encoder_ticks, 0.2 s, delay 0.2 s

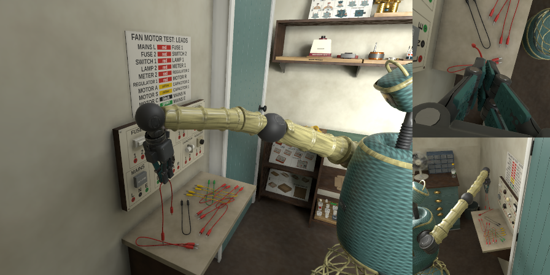R joints 114 -19 63 24 -58 -111 -31, 872 204 1083, -9 -25 -96, -94 35 -1, 2. Torso joints 481. Base. Camera 617 921 1500, 15 -93 -34, -99 -17 2
3350,1830,2765,2315,1393,779,1691,2,481,0,0,2048

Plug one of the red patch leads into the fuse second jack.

3350,1824,2762,2304,1392,773,1685,0,481,0,0,2048
